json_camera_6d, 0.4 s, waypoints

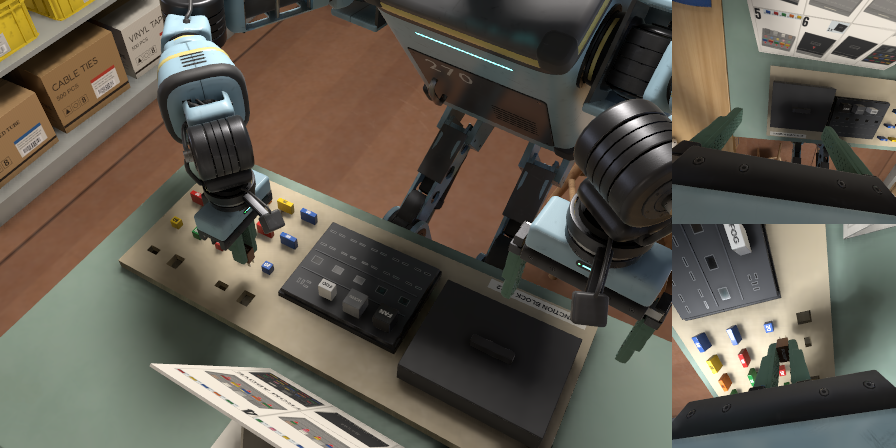R -137 39 938, 3 64 76, -52 66 -54, 14. L 227 90 613, 3 64 77, -79 -46 41, 110. Camera 819, -3 -64 -76
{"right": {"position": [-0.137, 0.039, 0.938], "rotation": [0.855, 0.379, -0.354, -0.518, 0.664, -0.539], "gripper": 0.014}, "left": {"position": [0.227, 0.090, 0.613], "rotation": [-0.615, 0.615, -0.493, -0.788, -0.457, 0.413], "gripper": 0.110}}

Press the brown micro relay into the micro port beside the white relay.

{"right": {"position": [-0.062, 0.057, 0.920], "rotation": [0.850, 0.383, -0.361, -0.525, 0.661, -0.535], "gripper": 0.000}, "left": {"position": [0.227, 0.090, 0.613], "rotation": [-0.615, 0.615, -0.493, -0.788, -0.454, 0.416], "gripper": 0.110}}
